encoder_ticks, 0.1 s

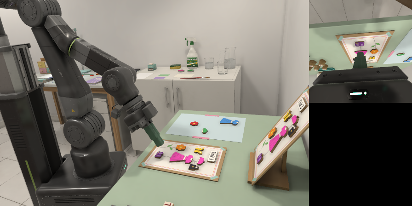R joints 15 -3 125 -5 28 9, 353 -154 52, 48 -17 -86, 34 94 0, 0. Torso joints 245. Base. Camera 414 -759 391, -10 94 -33, 99 7 -10
2216,2010,3470,1988,2363,2152,0,245,0,0,2048

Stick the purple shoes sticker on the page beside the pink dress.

2213,1966,3417,1996,2466,2142,40,245,0,0,2048
